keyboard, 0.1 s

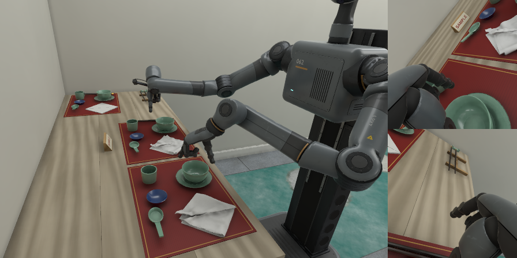R -207 446 1226, -4 100 -2, -3 2 100, 67, tips 17 -10 123, 29 103 125, 6 44 75, -13 41 66. L 25 446 716, 0 100 0, 99 0 -16, 70, tips 17 13 122, 29 -104 124, 6 -44 75, -13 -40 67. Base. Camera 1319, 2 42 91, 100 -5 0

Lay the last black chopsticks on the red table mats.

R> z2 L> x1
